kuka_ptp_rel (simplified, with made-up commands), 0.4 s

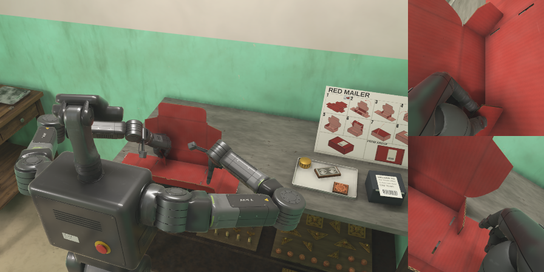R joints 64 60 -70 122 49 -65 66, 453 -185 947, 0 21 -98, 100 5 1, 72, tips 15 -12 123, 15 106 124, 7 44 74, -10 40 66, -22 39 60. L joints 80 34 -96 95 53 -44 12, 545 73 889, 28 16 -95, -53 85 -1, 0, tips 17 -40 124, 17 -51 125, 6 -45 62, -10 -43 56, -22 -42 50. Torso joints 316. Base. Camera -594 -537 1944, 75 28 -60, 33 -95 -3

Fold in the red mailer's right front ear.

R: PTP_REL {A1 -2.44, A2 -0.13, A3 -0.77, A4 -1.11, A5 -2.62, A6 2.28, A7 0.21}
R: GRIP(71.7)
